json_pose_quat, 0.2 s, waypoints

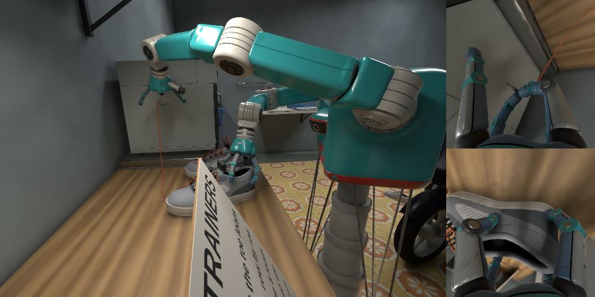R 372 196 62, 8 41 -91, -99 13 -3, 84, tips 0 -50 123, 56 0 123, 0 47 123, -56 0 123. L 690 96 289, 37 -51 -77, -45 63 -63, 0, tips 0 5 111, 82 0 120, 0 -7 111, -77 0 121. Base. Camera 207 803 364, 31 -90 -30, -95 -32 -3
{"right": {"position": [0.372, 0.196, 0.062], "rotation": [0.170, -0.647, 0.732, 0.131], "gripper": 0.084, "thumb": [0.000, -0.050, 0.123], "index": [0.056, 0.000, 0.123], "middle": [0.000, 0.047, 0.123], "ring": [-0.056, 0.000, 0.123]}, "left": {"position": [0.690, 0.096, 0.289], "rotation": [0.105, -0.289, 0.896, -0.320], "gripper": 0.000, "thumb": [0.000, 0.005, 0.111], "index": [0.082, 0.000, 0.120], "middle": [0.000, -0.007, 0.111], "ring": [-0.077, 0.000, 0.121]}, "base": [0.000, 0.000, 0.000]}

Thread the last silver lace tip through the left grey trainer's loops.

{"right": {"position": [0.372, 0.196, 0.061], "rotation": [0.168, -0.646, 0.732, 0.135], "gripper": 0.069, "thumb": [0.000, -0.019, 0.116], "index": [0.004, 0.000, 0.109], "middle": [0.006, 0.002, 0.107], "ring": [-0.012, 0.000, 0.114]}, "left": {"position": [0.695, 0.086, 0.302], "rotation": [0.109, -0.283, 0.892, -0.335], "thumb": [0.000, -0.011, 0.096], "index": [0.085, 0.000, 0.118], "middle": [0.000, 0.017, 0.085], "ring": [-0.075, 0.000, 0.122]}}
